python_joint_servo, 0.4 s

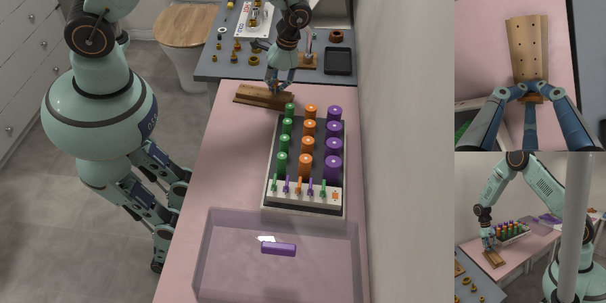R joints -16 36 102 1 45 -29, 420 143 57, -19 -1 -98, 69 71 -14, 0, tips 0 -6 147, 5 4 148, -6 4 147. Torso joints 278. Base. Camera 499 -810 814, -17 65 -74, 98 18 -7
arm.servo_j([-0.287, 0.636, 1.772, 0.010, 0.793, -0.513])
arm.gripper.move(0.000)
arm.move_thumb(0.000, -0.006, 0.147)
arm.move_index(0.005, 0.004, 0.148)
arm.move_middle(-0.006, 0.004, 0.147)
torso.move(0.278)
base.move(0.000, 0.000, 0.000)

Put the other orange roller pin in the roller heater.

arm.servo_j([-0.286, 0.650, 1.771, 0.010, 0.780, -0.513])
arm.gripper.move(0.003)
arm.move_thumb(0.000, 0.006, 0.141)
arm.move_index(-0.011, -0.007, 0.137)
arm.move_middle(0.008, -0.005, 0.138)
